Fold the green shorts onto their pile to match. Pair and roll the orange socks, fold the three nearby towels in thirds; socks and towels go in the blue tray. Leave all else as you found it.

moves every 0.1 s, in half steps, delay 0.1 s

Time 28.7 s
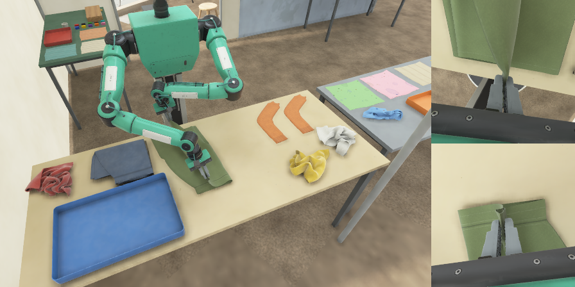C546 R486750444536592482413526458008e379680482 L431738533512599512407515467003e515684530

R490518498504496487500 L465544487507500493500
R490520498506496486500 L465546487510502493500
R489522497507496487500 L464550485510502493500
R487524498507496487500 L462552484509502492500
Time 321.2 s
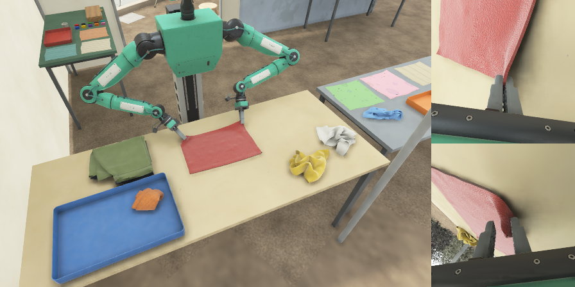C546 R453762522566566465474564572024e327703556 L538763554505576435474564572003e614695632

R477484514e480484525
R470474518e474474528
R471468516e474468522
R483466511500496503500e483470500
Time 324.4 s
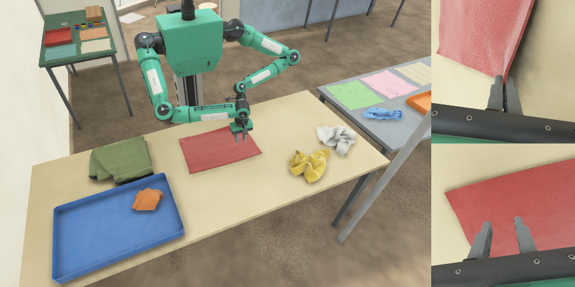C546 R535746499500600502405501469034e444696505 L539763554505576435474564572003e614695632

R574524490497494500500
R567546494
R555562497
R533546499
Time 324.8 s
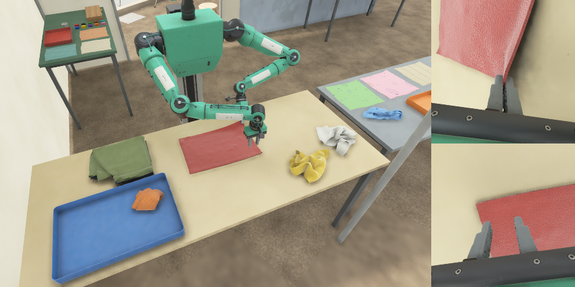C546 R551754497499600501406499465034e462694514 L539763554505576435474564572003e614696632

R508518500
hold
hold
hold
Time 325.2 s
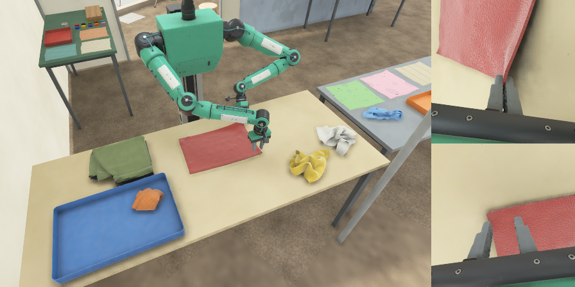C546 R554758496500600500406500465034e463694516 L538763554505576435474564572003e614696632

hold
R500516500
R501534499
R501538499
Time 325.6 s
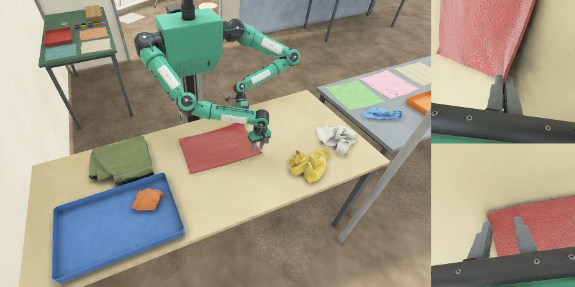C546 R555762496500600500406500465034e464695517 L539763554505575435474564572003e614695632

R500532500
R497524500
R497514500
R496508501
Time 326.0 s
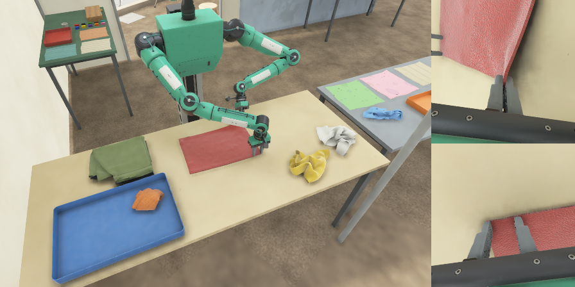C546 R555767496500600500406500465034e466697520 L539762554505575435474564572003e614695632

R496508501500500500490
R494508500500500500490
R493508498500500500490e501496499
R492508500
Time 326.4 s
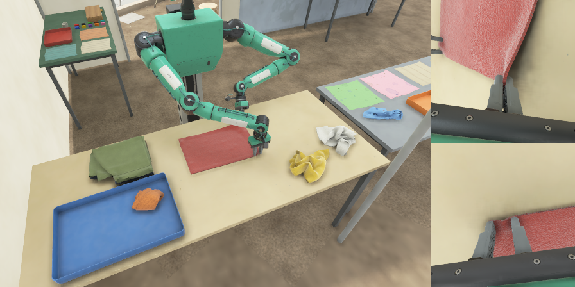C546 R555767496500600500406500465019e466696519 L539763554505575435474564572003e614695632

R490508498500500500492
R490508498
R490508498500502500495
R489508497500502500495
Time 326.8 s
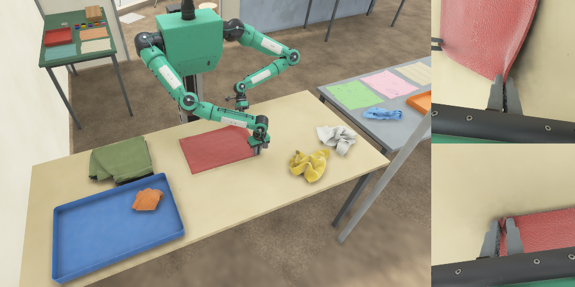C546 R554767495500600500406500465005e465696518 L539763554505575435474564572003e614695632

R489508497
R489508497
R489508497
R489508497499500501490
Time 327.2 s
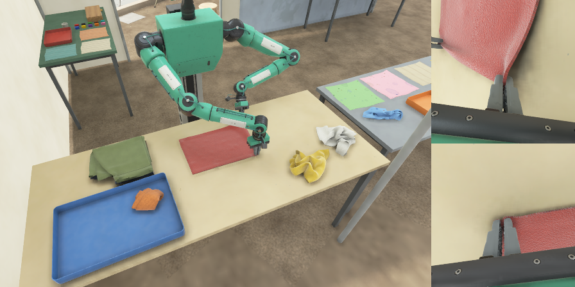C546 R554767495501600500406501466005e464697518 L539763554505575435474564572003e614695632

hold
hold
hold
hold
R490504498500500500500 L497494500503502497500
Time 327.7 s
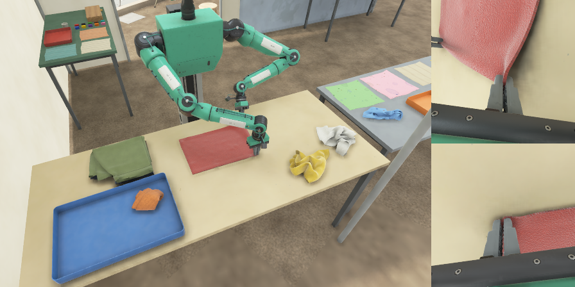C546 R553767495501600500406500465004e463697518 L539763554505575435474564572003e614695632

R490500498501500499500 L497490500504506493500
R490492498503500497500 L494484500509512489500
R490484498501500496500 L492480500513516485500
R493474498502500493500 L489474500514520483500
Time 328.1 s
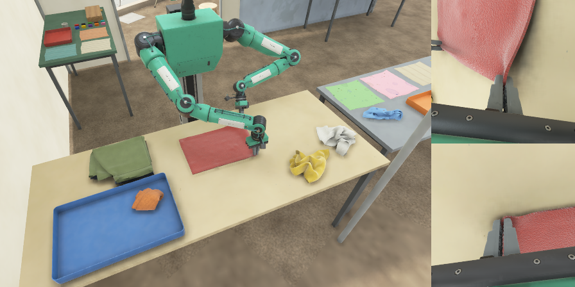C546 R552766495503600501406503465004e460697516 L538760553506579439484561578003e614695628

R493470498503500492500 L489472500516524482500
R493470498504500490500 L487472498516526479500
R490472498504500490500 L487474498515526480500
R489474497503500492500 L484476498513526482500
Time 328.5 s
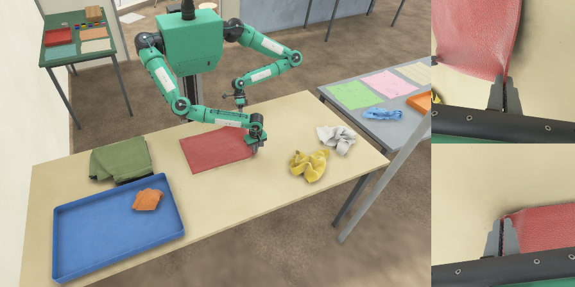C546 R550759494510599504407510465004e454698512 L536754553508585447510552585003e614693620

R487476496502500490500 L480476497512526483500
R483474494503500489500 L476476495510528482500
R478474491504502490500 L472476494510530482500
R475476491504500490500 L468476492510532482500
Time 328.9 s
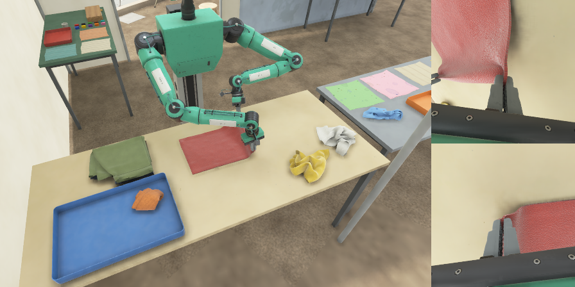C546 R547755493515599506407516466004e447699508 L531749551509587451531544584003e613693610

R473478490503500489500 L465478492509532480500e484498432
R472480488503500489500 L463480491509532480500e480498427
R472484488503500489500e459502484 L463484491507530482500e479498432
R470484490503500489500 L461486491507530482500
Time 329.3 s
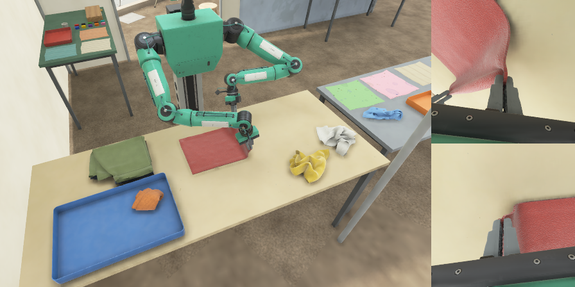C546 R541750491523597509409525466004e438701505 L524745548511588454558532575003e608693595

R469484488502500490500 L459488489506532480500
R468488487503502492500 L456488489505532482500
R468488487504502490500 L456490489506530483500
R468490487503500489500 L455492488506530483500
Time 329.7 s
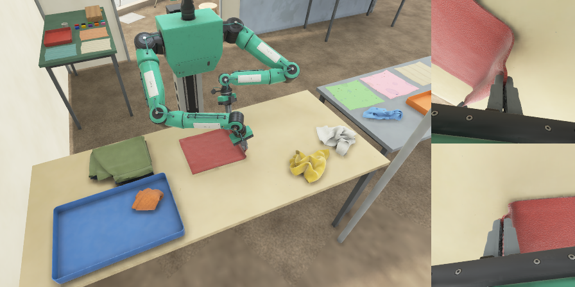C546 R535748489529595511411531467004e428702503 L516743546513588454575521562003e601693581

R466494485503500489500 L455496488507532482500
R465496487503500489500 L454498489507532482500
R468498487503500489500 L455500488505530482500
R468500487502500490500 L456504489505530482500
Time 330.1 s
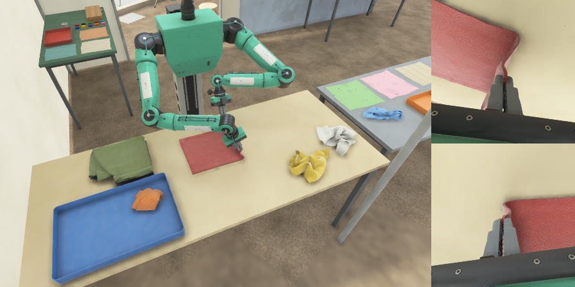C546 R528748487536592514413538468004e419705503 L507743543515587454590508544003e591692567

R468502487502500490500 L456506489505530482500
R468502487504502490500 L456506489505530482500
R469506488504502490500 L456508489505530482500
R472506488503500489500 L459510489505530482500
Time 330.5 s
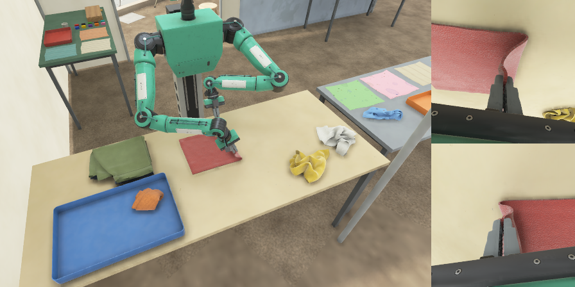C546 R521749484542590516416545470004e410707504 L498744540518586453597493523003e580690556

R472506488503500489500 L462512492505530479500
R473510490503500489500 L462514492505530479500
R476512490503500489500 L463518491506530480500
R476516490502502490500 L466520494506530480500
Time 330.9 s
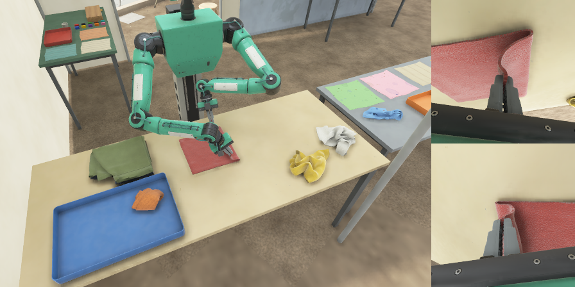C546 R516751482548586519420552470004e402710506 L491748537521585451597476501003e569688548

R478518491502502490500 L469522494505530479500
R482516493503500489500 L473522495505528479500
R485516493503500489500 L477522497506526480500
R487516496503500492500 L482522498506526480500
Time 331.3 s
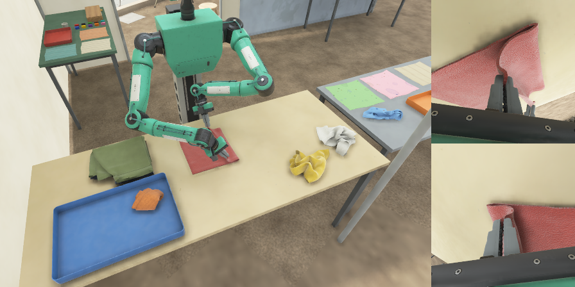C546 R511755480555581521424558472004e397713508 L485753535525582449589459478003e559685542

R492518497503502492500e489508508 L486524500506526480500
R494520497503502489500 L487524501506526480500
R494522497503500489500 L487524501506526480500
R494520497503500492500 L489524500506524480500
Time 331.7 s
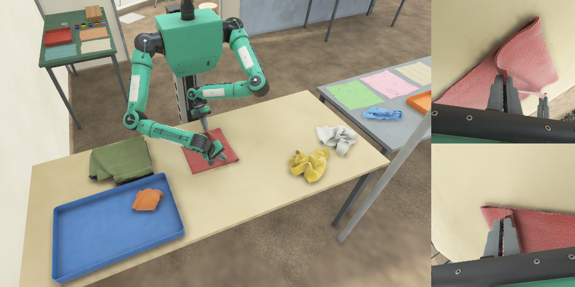C546 R509759480559577522427563473004e394715511 L483758535527580447577449462003e551683539

R496516499502502493500 L493522501506522483500
R499512501502502493500 L494516503504516487500
R500508500 L496510504503510492500
R501502499500500497500 L496504504501506496500
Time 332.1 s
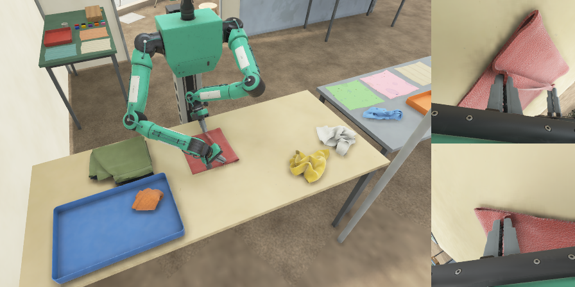C546 R509762479562575523430566474004e393717513 L482761535530579446566442452003e546682537

L497502503
hold
hold
R508488503 L504490507
R515478505 L513480510
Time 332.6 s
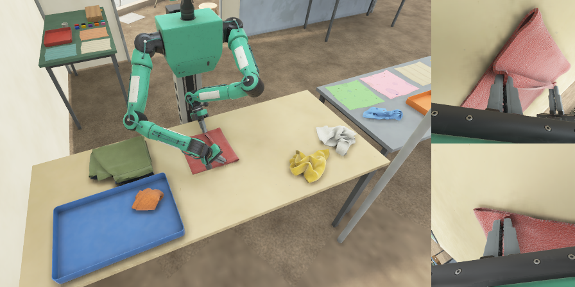C546 R509762480563574523430567474004e393717513 L482761535530578445564441451003e546682537

R524470508 L522468512
R531464512 L529462516
R534466512 L531462518
R537472512 L534466518
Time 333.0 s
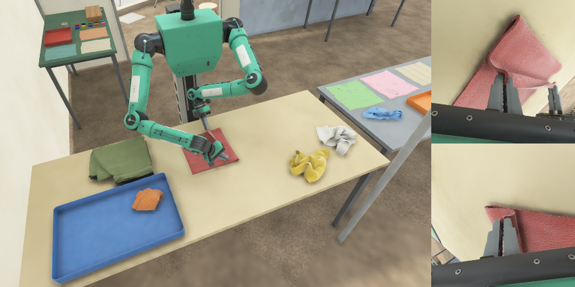C546 R514756481562575523430567474004e397716511 L488754537529578445564442451003e552676537

R541480514 L538472519
R542486515 L543478522
R545490518 L546482522
R539492515 L541486519
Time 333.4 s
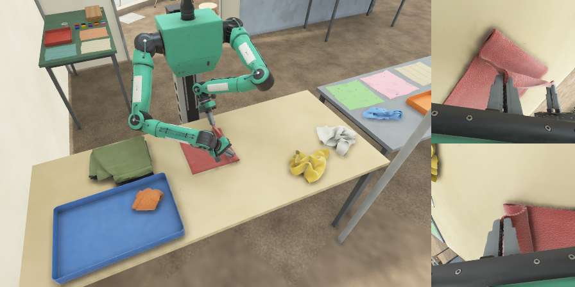C546 R522753484562575523430567474004e404716510 L496749540529578445564442451003e560671538

R527494510 L525492515
R508500503 L507500507
R490508496 L483512500
R475518491 L465522492
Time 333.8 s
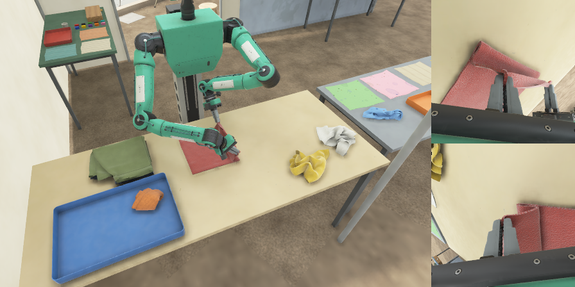C546 R526753486562575523430567474004e405716510 L500749541529578445564441451003e562671539

R469522488 L459530489
R469524488e479502501 L461534491
R472526488 L465538492
R473526490 L468540492
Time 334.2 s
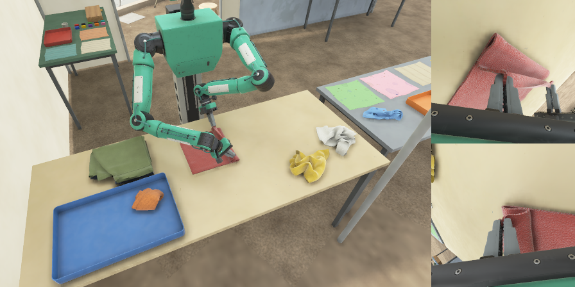C546 R520758483562575523430567474004e400717511 L493755539530578445564441451003e554677538

R478522491 L472534494
R485516493 L477526497
R492508497 L487514501
hold
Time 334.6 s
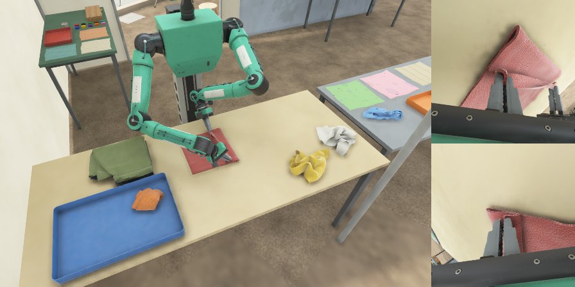C546 R515762482563574523430567474004e398718512 L488762537530578445564441451003e550681538

R500500500
hold
hold
R503494500 L500496506501498504500
R506490503499500501500 L503488506501494507500
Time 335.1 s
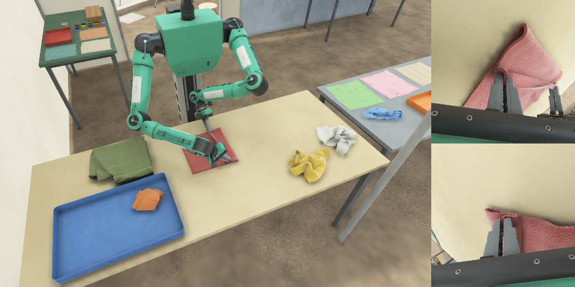C546 R515762482563574523430567474004e398718512 L488762537530578445564441451003e551681538

R510482504499500504500 L507478507500488511500
R515476505497500506500 L511472509498484516500
R520470506496500507500 L515464510498480518500
R521468507496502510500 L520460512498478521500e558496522
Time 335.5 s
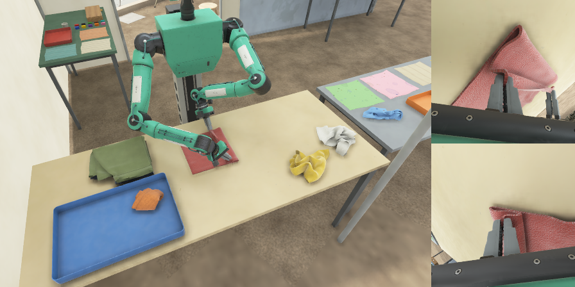C546 R517759482560577523428564473004e400716510 L490757537528580448573447457003e557679539

R522468509494502511500 L522460512500474523500
R525468509494500511500 L525462512498472524500
R525470509494500511500 L525464512498470524500
R524474508494500511500 L524470513498470524500
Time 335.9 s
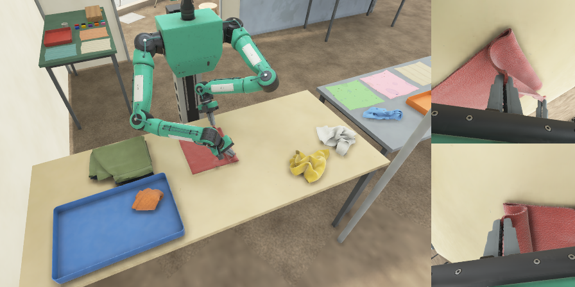C546 R522752484553582520423557472004e406711507 L495749539524584452587459472003e570679545

R522484509494500511500 L525480515498470521500
R522492509494500511500 L525488515497470520500
R521498507493502513500 L525496515497472520500
R523500506494502514500 L528502515497472520500
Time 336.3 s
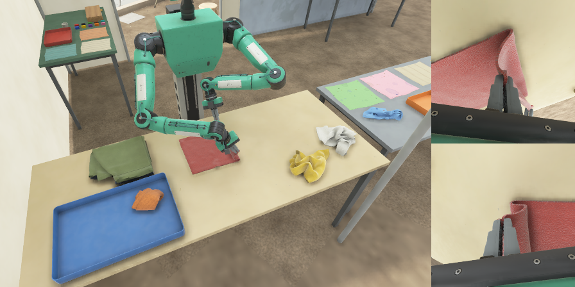C546 R527750486545588517418548470004e413709505 L502745542521587455596474494003e580681552

R524502508494500514500 L532502516497470520500
R525502509494500514500 L535504519497468520500
R524504510493500515500 L536506520497468520500
R524506510493500515500 L538506519495468518500
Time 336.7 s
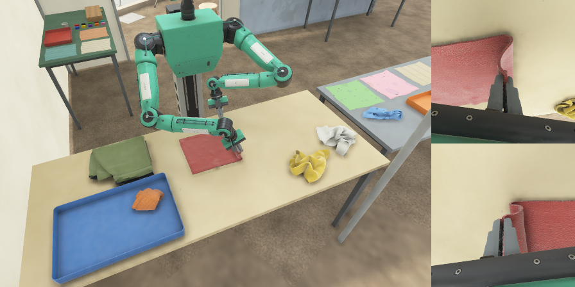C546 R532751488537592515414540468004e422706504 L509746544519588457598485513003e590683562

R525506509493500515500 L536508518495468518500
R524506508493502515500 L535508519497468520500
R522508509491502514500 L535508519495468518500
R522508509491500514500 L534508518494470517500
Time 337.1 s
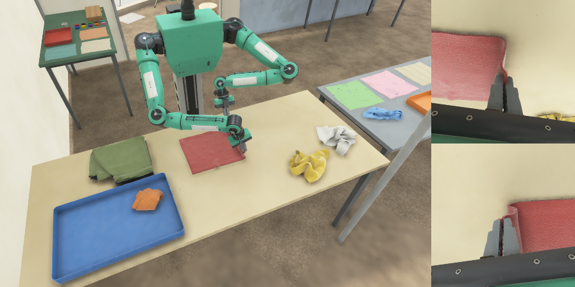C546 R538753490526596510410528467004e432703505 L518748547517589459593500537003e600686575

R521508507494500514500 L531510518494472517500
R520510506494500514500 L529512516494470517500
R520512506493500515500 L529516516493470515500
R521516507491500517500e556478515 L529522516490470515500
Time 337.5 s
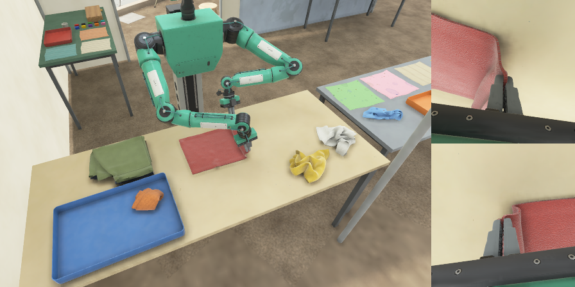C546 R543755492515599507408517466004e442700507 L526751550515589457583512555003e607687587

R522520509493500515500 L531526518487470518500
R521522507491500514500 L529526516486470517500
R518522507493500513500 L525526515487472515500
R514518506494500511500 L521522513487478512500
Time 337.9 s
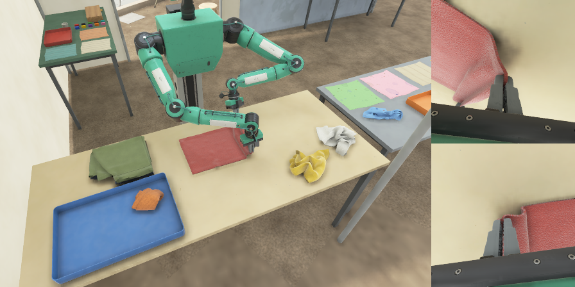C546 R548760494505600503406506465004e453697511 L532757553514587452568527568003e612690601

R510514502494500508500 L515516510490484510500
R506508500496500507500 L508512509496488507500
R500504500 L503506506499492504500
hold
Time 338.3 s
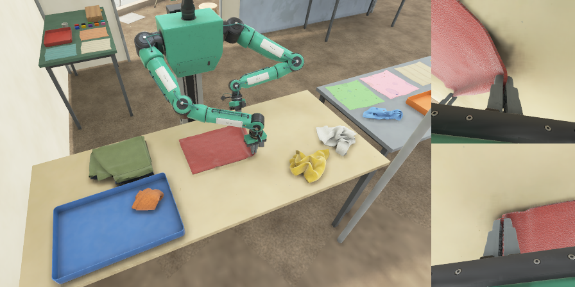C546 R550763494500600501406500465004e459696514 L535759554514585449561533572003e613691607

hold
hold
R494492497500502497500 L492490500504504499500
R490484496500502494500 L483480497509510495500
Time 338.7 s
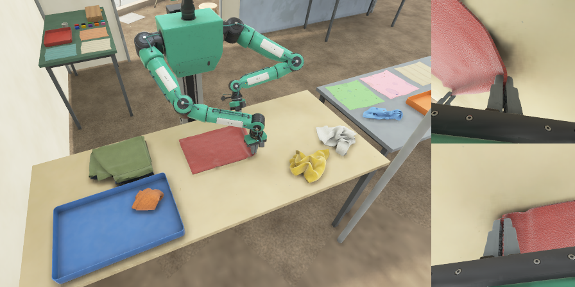C546 R549763494500600501406501465004e458697513 L535759554514585449561533572003e613690606

R480476491502500490500 L472468494513516490500
R473472490504500487500 L463462491516522488500
R472472488505500485500 L461464488516524485500
R472474488505500485500 L459470489513526485500
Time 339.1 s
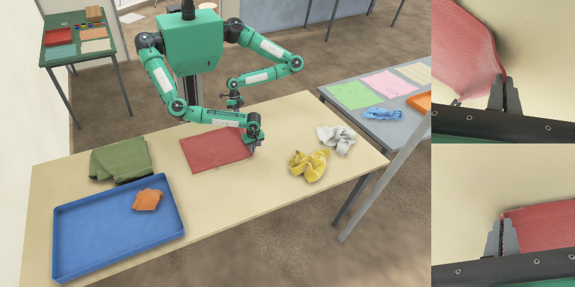C546 R545757493510599504407511466004e448699508 L528752551515588456574519564003e609689593

R469478488506500483500 L456476489510526485500
R468480487507500482500 L454480486509526483500
R464484485506500480500e435512482 L452484485507526482500
R464484485507500479500 L449488485509528483500
